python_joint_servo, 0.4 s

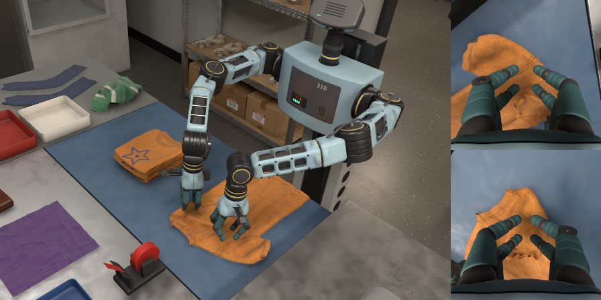R joints 93 8 -107 53 -80 74 -10, 607 -59 58, 9 3 -100, -59 -81 -8, 13, tips 19 -14 131, 19 15 131, -19 15 131, -19 -14 131. L joints 100 14 -115 58 -75 72 9, 614 112 76, 11 1 -99, 85 -52 9, 21, tips 19 19 131, 19 -19 131, -19 -19 131, -19 19 131. Torso joints 636. Base. Camera 1254 651 994, -59 -53 -60, -70 71 7
right.servo_j([1.625, 0.146, -1.860, 0.924, -1.402, 1.292, -0.181])
right.gripper.move(0.013)
right.move_thumb(0.019, -0.014, 0.131)
right.move_index(0.019, 0.015, 0.131)
right.move_middle(-0.019, 0.015, 0.131)
right.move_ring(-0.019, -0.014, 0.131)
left.servo_j([1.740, 0.250, -2.002, 1.019, -1.302, 1.257, 0.162])
left.gripper.move(0.021)
left.move_thumb(0.019, 0.019, 0.131)
left.move_index(0.019, -0.019, 0.131)
left.move_middle(-0.019, -0.019, 0.131)
left.move_ring(-0.019, 0.019, 0.131)
torso.move(0.636)
base.move(0.000, 0.000, 0.000)

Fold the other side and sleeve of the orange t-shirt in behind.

right.servo_j([1.608, 0.118, -1.839, 0.902, -1.394, 1.327, -0.489])
right.gripper.move(0.014)
left.servo_j([1.765, 0.316, -1.995, 1.078, -1.302, 1.310, -0.027])
left.gripper.move(0.025)
left.move_thumb(0.019, 0.020, 0.131)
left.move_index(0.019, -0.021, 0.131)
left.move_middle(-0.019, -0.021, 0.131)
left.move_ring(-0.019, 0.021, 0.131)
